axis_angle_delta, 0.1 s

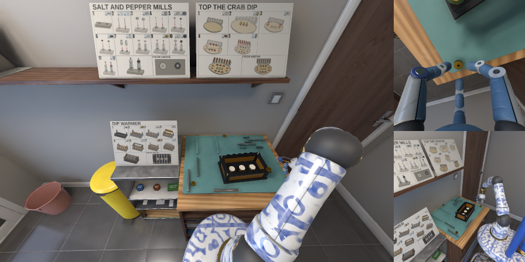R 404 -373 84, 0 0 -100, 61 -79 0, 36, tips 0 -26 147, 23 12 146, -22 13 146. Base. Camera 25 149 754, 76 -1 -65, -2 -100 0

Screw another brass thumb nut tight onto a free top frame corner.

position: -0.5 -1.3 -2.9; rotation: -0.19 0.00 0.98 2.5; gripper: 3.6; thumb: 0.0 0.0 -0.1; index: 0.0 0.0 0.0; middle: -0.1 0.0 0.0
base: 0.0 0.0 0.0
